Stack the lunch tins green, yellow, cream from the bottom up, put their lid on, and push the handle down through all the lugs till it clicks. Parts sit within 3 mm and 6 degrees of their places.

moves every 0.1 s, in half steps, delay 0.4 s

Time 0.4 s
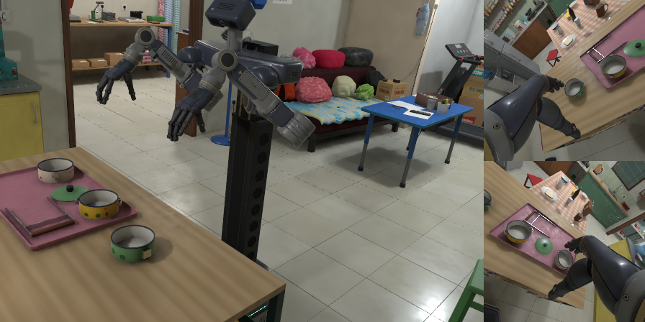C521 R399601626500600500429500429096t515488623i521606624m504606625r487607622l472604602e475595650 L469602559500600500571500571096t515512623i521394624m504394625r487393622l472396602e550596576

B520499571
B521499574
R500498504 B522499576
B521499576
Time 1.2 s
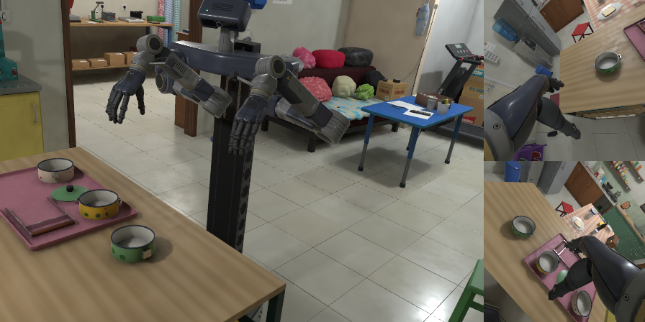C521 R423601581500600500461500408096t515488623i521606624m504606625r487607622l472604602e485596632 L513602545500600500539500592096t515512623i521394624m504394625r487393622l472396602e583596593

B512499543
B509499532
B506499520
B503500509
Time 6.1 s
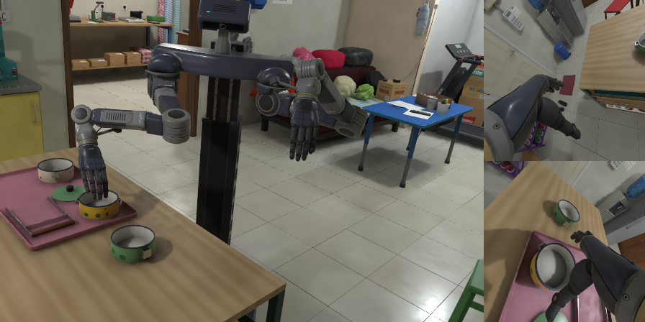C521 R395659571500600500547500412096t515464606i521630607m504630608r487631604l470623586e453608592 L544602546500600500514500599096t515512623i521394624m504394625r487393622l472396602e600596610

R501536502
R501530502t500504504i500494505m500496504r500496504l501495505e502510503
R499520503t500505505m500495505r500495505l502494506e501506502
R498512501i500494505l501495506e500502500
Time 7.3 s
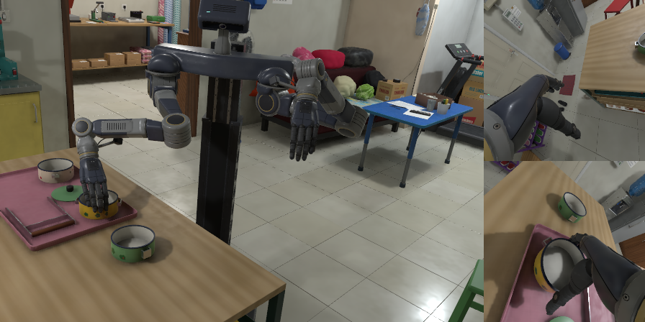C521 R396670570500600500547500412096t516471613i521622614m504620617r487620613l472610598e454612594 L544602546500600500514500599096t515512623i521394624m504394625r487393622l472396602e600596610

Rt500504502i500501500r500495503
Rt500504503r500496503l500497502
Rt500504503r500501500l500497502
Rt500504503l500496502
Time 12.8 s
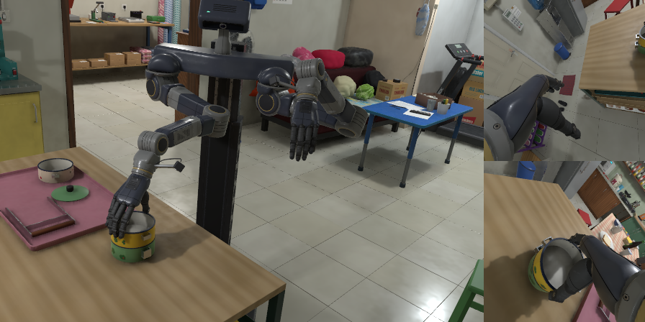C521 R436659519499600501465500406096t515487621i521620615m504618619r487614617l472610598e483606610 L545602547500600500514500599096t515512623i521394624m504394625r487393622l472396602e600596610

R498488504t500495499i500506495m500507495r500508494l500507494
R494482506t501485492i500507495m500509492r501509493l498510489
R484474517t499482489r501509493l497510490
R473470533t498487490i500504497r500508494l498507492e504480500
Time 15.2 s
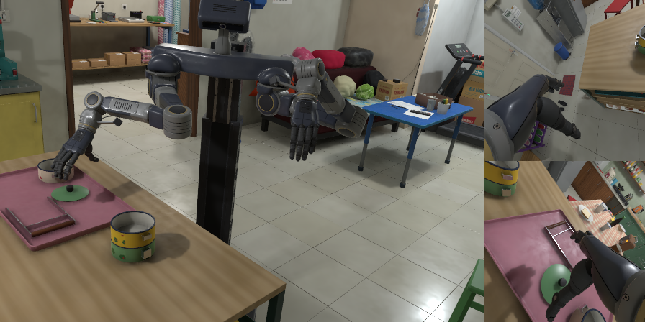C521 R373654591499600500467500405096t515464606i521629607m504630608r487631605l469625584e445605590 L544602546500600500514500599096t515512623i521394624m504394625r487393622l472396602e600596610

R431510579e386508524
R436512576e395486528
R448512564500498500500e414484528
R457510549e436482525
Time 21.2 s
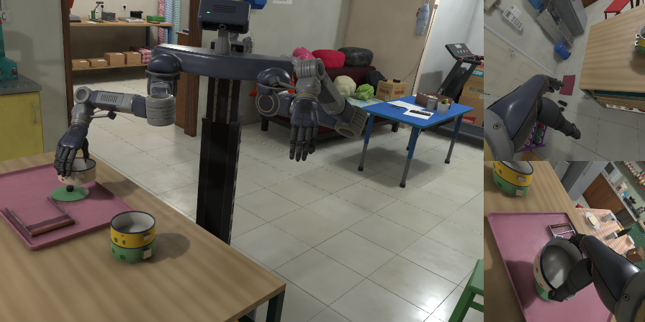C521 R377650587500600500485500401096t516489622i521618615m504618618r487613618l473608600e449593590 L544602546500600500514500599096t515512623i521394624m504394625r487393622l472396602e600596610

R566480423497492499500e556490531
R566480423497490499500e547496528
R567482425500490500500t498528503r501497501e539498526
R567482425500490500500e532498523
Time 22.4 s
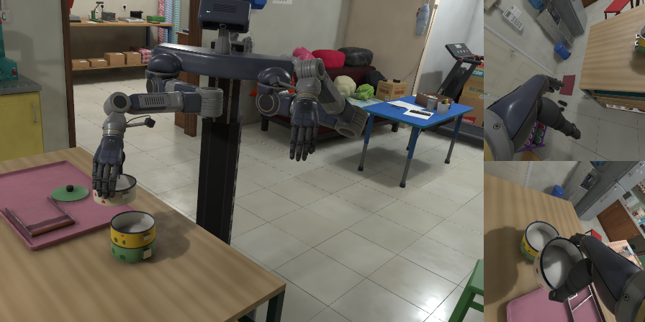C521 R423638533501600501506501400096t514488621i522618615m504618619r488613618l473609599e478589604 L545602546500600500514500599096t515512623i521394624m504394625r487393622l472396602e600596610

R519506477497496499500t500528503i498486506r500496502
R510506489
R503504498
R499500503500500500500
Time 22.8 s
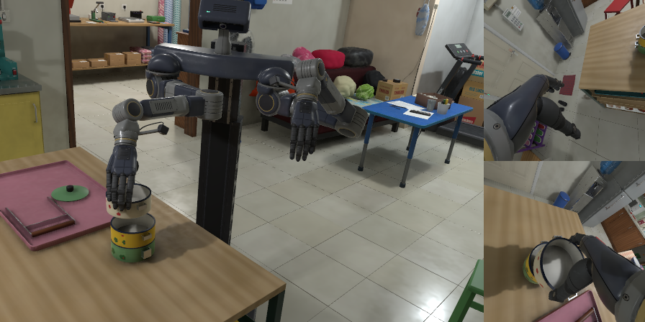C521 R434640520501600500511500401096t514488621i522618615m504618619r488613618l473609599e477590604 L545602546500600500514500599096t515512623i521394624m504394625r487393622l472396602e600596610

Ri499485505m501486503r500497501
hold
hold
hold
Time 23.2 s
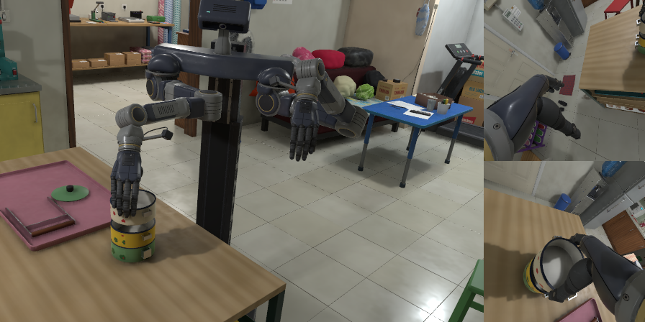C521 R435641519501600500512499401096t515488621i521618616m504617619r487613618l473609599e477591603 L544602546500600500514500599096t515512623i521394624m504394625r487393622l472396602e600596610

R497496502
hold
hold
R498498504
hold
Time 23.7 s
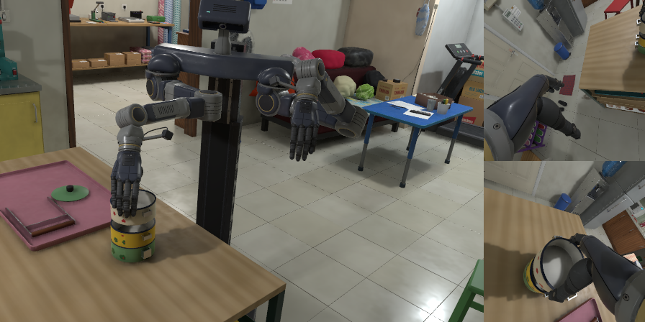C521 R435641519501600500512500401096t515488621i521618616m504617619r487613618l472609599e477591603 L544602546500600500514500599096t515512623i521394624m504394625r487393622l472396602e600596610

hold
R498500504
R498502504501500502500
R498504504
R500506504499500503500
R499508505499500503500
R499508505499500503500
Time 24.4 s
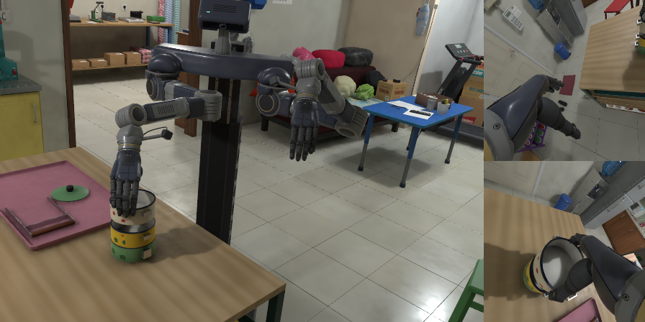C521 R435641519501600500512500401096t515488621i521618616m504617619r487613618l472610599e477591603 L544602546500600500514500599096t515512623i521394624m504394625r487393622l472396602e600596610

R499506505499500503500
R500506504
R499508503
R499508503
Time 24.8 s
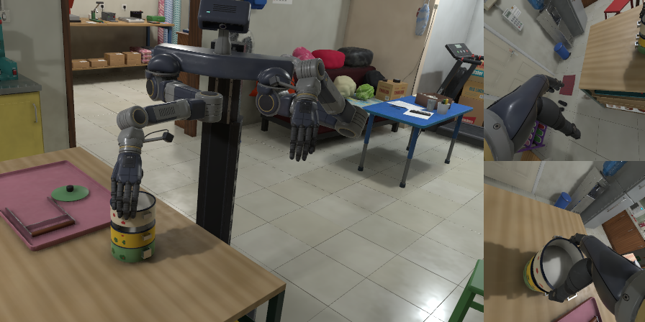C521 R435643519499600500512500401096t515488621i521618616m504617619r487613618l472610599e478593604 L545602546500600500514500599096t515512623i521394624m504394625r487393622l472396602e600596610

R497508502
R497508502
R499506503
R499504503
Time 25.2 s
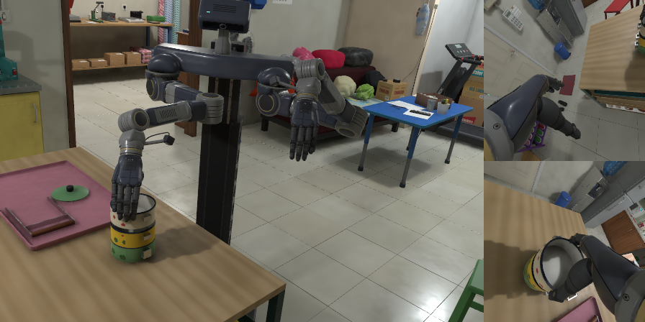C521 R435645520498600500512500401096t515488621i521618616m504617619r487613618l472610598e478594604 L545602546500600500514500599096t515512623i521394624m504394625r487393622l472396602e600596610

R499504503
Rt498527503m501485503
hold
hold
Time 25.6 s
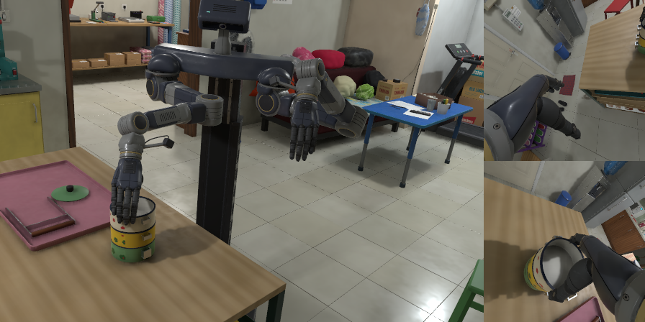C521 R435647519498600500512500401096t515488621i521618616m504617619r487613618l472610598e478595604 L544602546500600500514500599096t515512623i521394624m504394625r487393622l472396602e600596610

Rt499514503i500493503m501493502r500498501l500501500
R498500504t500501500i500500501m500500501r500501500
R498498504t500499499i500502499m500502499r500502499l500501499
Rt500498499i500502498m500503498r500503498l500503498
Rt499497499i500503497m500503497r500504497l500504497
R499494503t500491496i500507494m500507494r500508494l500509492
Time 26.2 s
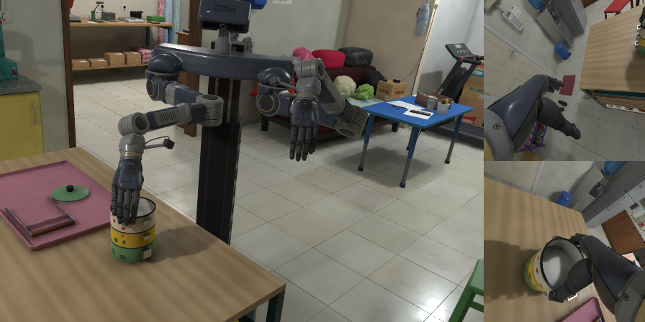C521 R435647519498600500512500401096t515486621i521620615m504619619r487613618l472610598e478595604 L545602546500600500514500599096t515512623i521394624m504394625r487393622l472396602e600596610

R499488503t501485492i500508494m500507493r500512491l499509491
R496478505t501486491r500508493l499506494
R487466513t499491493r500506495l499504495e497476499
R475458524t499500500i500497503m500495504r500495504l501495505
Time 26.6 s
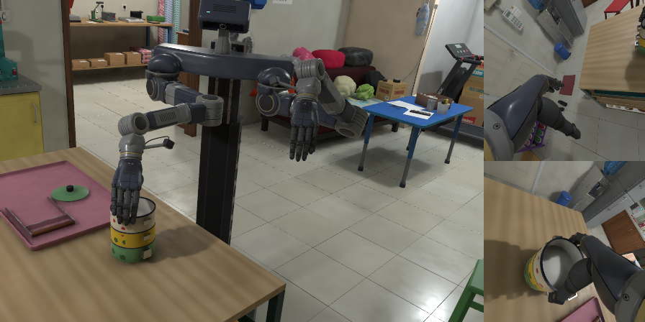C521 R435647520498600500512500401096t514482619i521623612m504622616r487618615l472615594e478595604 L544602546500600500514500599096t515512623i521394624m504394625r487393622l472396602e600596610

R459460544500498500500t500510507i500489509m500488509r500489509l501489510
R443470560t501511507i500489509m500488509l501488510
R431486572500498500500t501509505i500488509m500488508r500488508l500489509e488486491
R426502578502496499500i500488508m500488507r500487506l500490507e479490485
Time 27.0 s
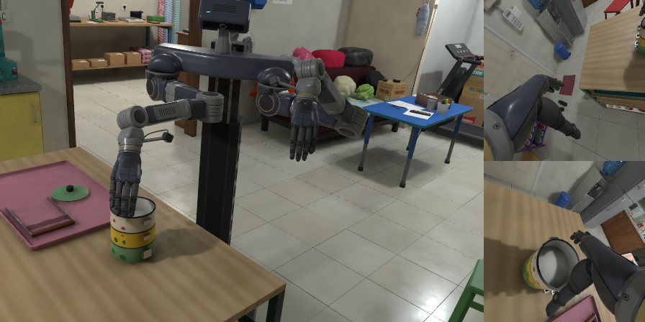C521 R431639523498600500512500401096t514470612i521627609m504625613r487624610l471618591e478591604 L545602546500600500514500599096t515512623i521394624m504394625r487393622l472396602e600596610

R423514582t500502501i500488507m500488505r500487504l500491506e474496481
R422518580502498499500t500503502i500487506m500488503r500488502l501492504e464498475
R424522579502498499500t500506504i500487503m500489501r500488501l501492504e457500472
R424524579499496498500t500508504i500490501m500488500r500487500l500489504e451506469
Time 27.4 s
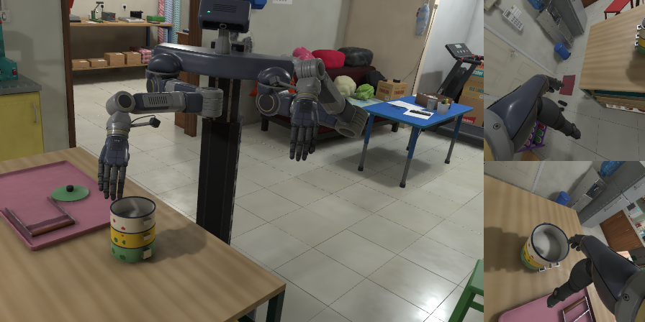C521 R417637539498600500514500401096t515481619i521612621m504609624r487608620l472604603e476588603 L545602547500600500514500599096t515512623i521394624m504394625r487393622l472396602e600596610

R425526581t500512504i500489500m500488500r500488500l500488502e441508468
R425528581502498499500t500512502i500489500m500488500r500488500l500490501e438512467
R426530578502498499500t500511501i500488500m500488500r500488500e426516467
R426532578502498499500t500512500i500488500m500488500r500489500l499495500e419522470
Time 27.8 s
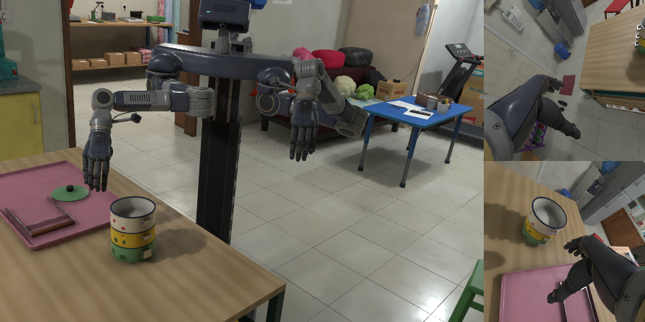C521 R400642556499600499517499401093t515487623i521596625m504594625r487592622l473591609e468588597 L545602546500600500514500599096t515512623i521394624m504394625r487393622l472396602e600596610

R426536578502498499500t500512500i500488500m500495500r500495500l500495500e412524474
R427536577500496500500t500512500i500495500m500495500r500497500e404524481
R430536573t500512500i500496500l500498500e404530488
R435536570502498499500t500501500m500499500e408530495
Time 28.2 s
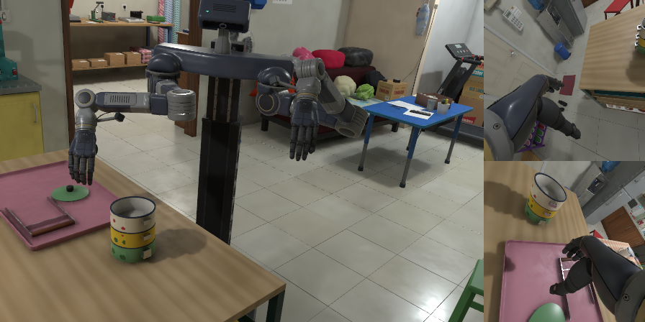C521 R384649573499600500518500402063t515502624i521581625m504579625r487578622l472581609e452591591 L544602546500600500514500599096t515512623i521394624m504394625r487393622l472396602e600596610

R445534559t500508499i500493499m500496499
R456528548500498500500t500503500i500499500m500499500
R472520531t500505500
R486512515t500509499i500497500m500498500
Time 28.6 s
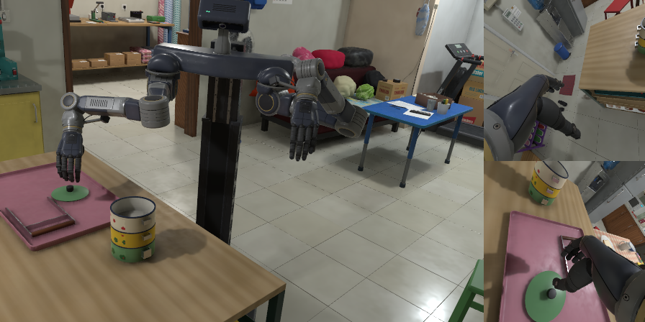C521 R370657588500600500520500402048t515512624i521576625m504576625r487576622l473578609e432597588 L544602547500600500514500599096t515512623i521394624m504394625r487393622l472396602e600596610

R495506508t500502500i500501500m500501500
hold
hold
hold
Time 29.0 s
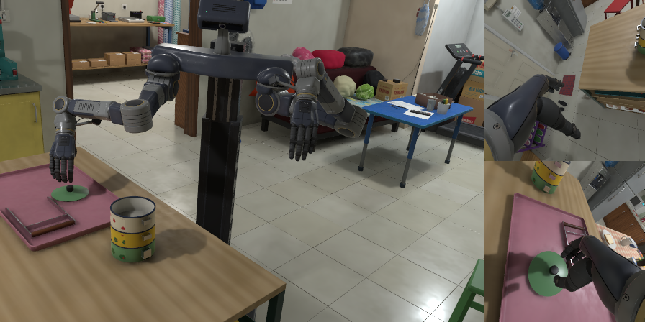C521 R364661594500600500521500402041t515518624i521574625m504575625r487576622l472578609e422601588 L544602547500600500514500599096t515512623i521394624m504394625r487393622l472396602e600596610

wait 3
R500498500
hold
R501500502
hold
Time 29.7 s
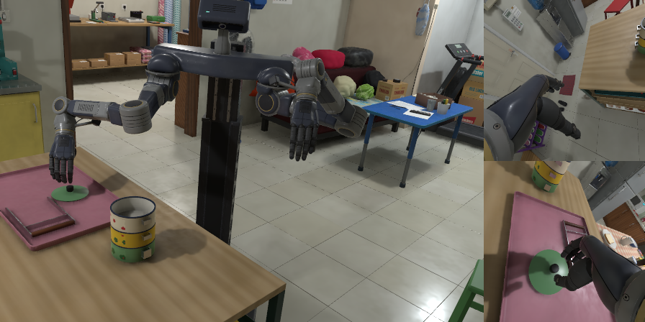C521 R364662594500600500521500402041t515519624i521575625m504576625r487576622l472578609e422601589 L544602546500600500514500599096t515512623i521394624m504394625r487393622l472396602e600596610

hold
R501506502
R501514502
R498524501
R498532501e497510502
R499534503
R499530503t500504500i500496500m500496500r500496500l500495500
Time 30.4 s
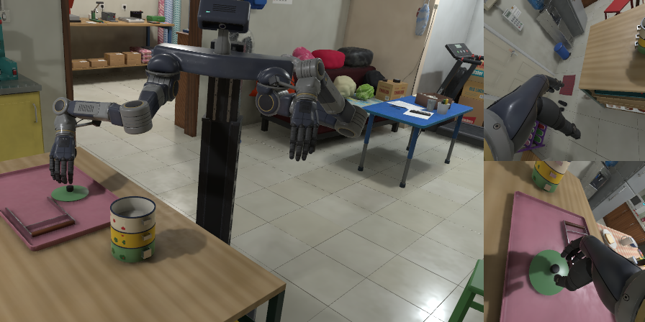C521 R365663594500600500521500402041t515519624i521575625m504576625r487576622l472578609e422602589 L544602546500600500514500599096t515512623i521394624m504394625r487393622l472396602e600596610

R499520503t500511500i500488500m500488500r500488500l500487500
R501510502t500511500i500488500m500488500r500488500l500487500
Rt500511500i500488500m500488500r500488500l500489500
Rt500503500i500495500m500495500r500495500l500495500
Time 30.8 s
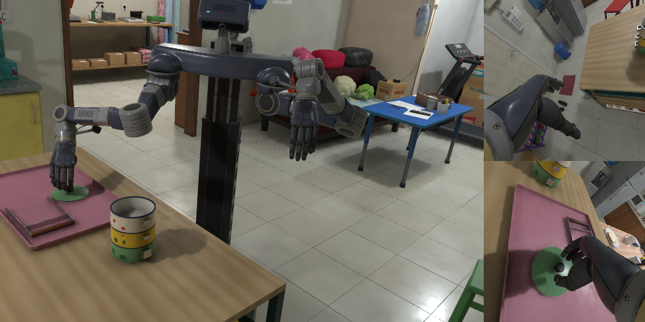C521 R364670594500600500521500402040t515519624i521574625m504575625r487575622l472577609e422605589 L544602546500600500514500599096t515512623i521394624m504394625r487393622l472396602e600596610

Rt500499500i500499500m499500500r500494500l500495500
Rt500508497i499496498m500499498
Rt501516495i499492497m500497498
Rt502521493i499489496m500495498
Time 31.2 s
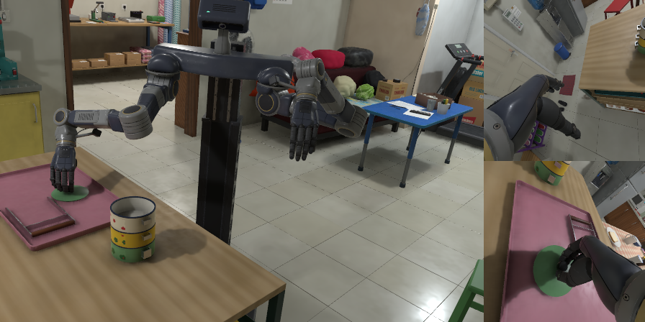C521 R365672593500600500521500402019t515529625i521563626m504562626r487561622l472562609e422606589 L544602546500600500514500599096t515512623i521394624m504394625r487393622l472396602e600596610

hold
Ri500488496m500493498r500499500l500499500
Ri500487496
hold
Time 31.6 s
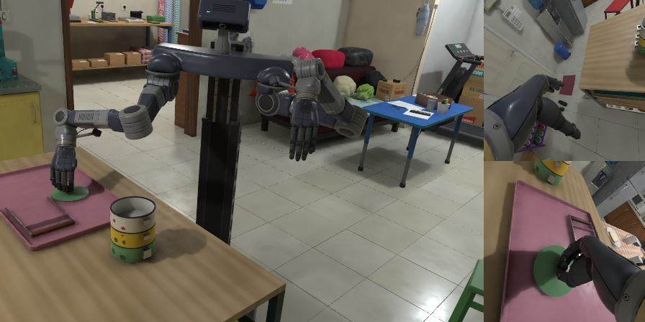C521 R365672594500600500521500402016t515532624i521562625m504562625r487558622l472559609e422606589 L544602546500600500514500599096t515512623i521394624m504394625r487393622l472396602e600596610

hold
R501492502
R502480499
R511466491
R521454480e531468493
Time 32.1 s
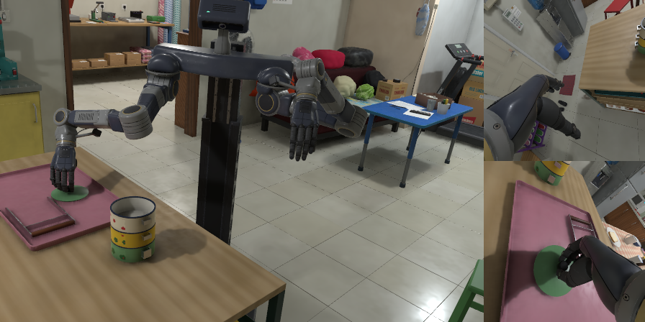C521 R365672594500600500521500402015t515531624i522562625m503562625r487557622l472559609e422606589 L544602546500600500514500599096t515512623i521394624m504394625r487393622l472396602e600596610

R535444465
R547440450
R558444441
R564448436e583462506
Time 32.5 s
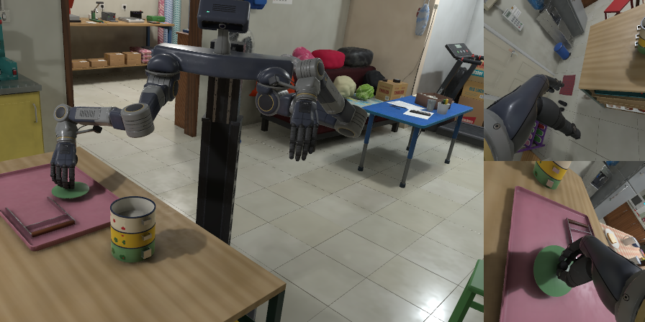C521 R368664590500600500521500402015t515531624i522562626m503562625r487557622l472559609e425602588 L544602546500600500514500599096t515512623i521394624m504394625r487393622l472396602e600596610

R565450433e583462513
R565452433499500498500e579468518
R565454433e572470522
R566456432
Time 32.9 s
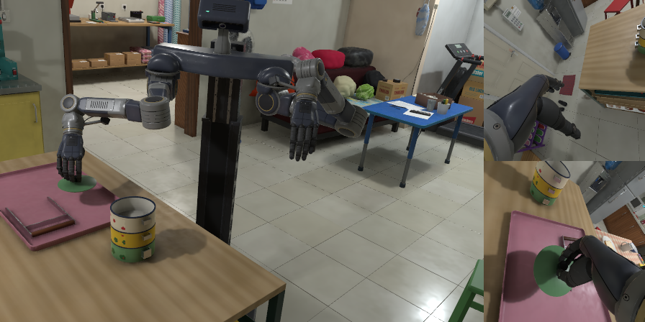C521 R379653578500600500521500402015t515531624i522562626m503562625r487557622l472559609e442594588 L544602546500600500514500599096t515512623i521394624m504394625r487393622l472396602e600596610

R565454430
R566456432
R566458432e546482526
R566462432e538482524
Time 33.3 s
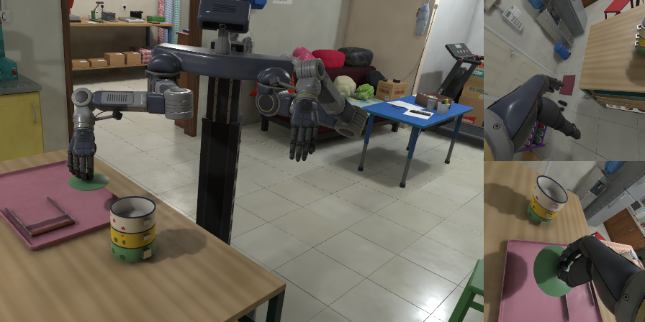C521 R393643563500600500521500402015t515531624i522562626m503562625r487557622l472559609e459588593 L544602546500600500514500599096t515512623i521394624m504394625r487393622l472396602e600596610

R567462429e531488521
R567466429e528494518
R569470428e520498514
R569476428e512500509
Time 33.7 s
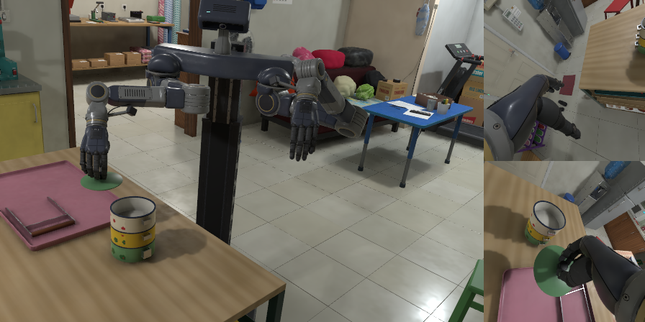C521 R408634547500600500521500402015t515532624i522562626m503562625r487557622l472559609e469584599 L545602546500600500514500599096t515512623i521394624m504394625r487393622l472396602e600596610

R563486434e508506505
R558498441e502510499
R545510454e502516499
R532518469e497514495
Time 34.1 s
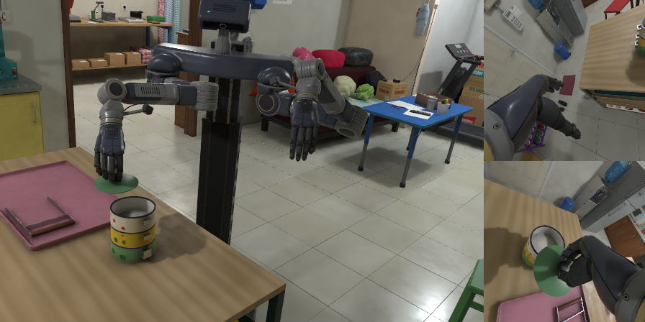C521 R424628531500600501521501402015t515532624i522562626m503562625r487557622l472559609e474583602 L545602546500600500514500599096t515512623i521394624m504394625r487393622l472396602e600596610

R517518482
R508512493
R502506499
hold
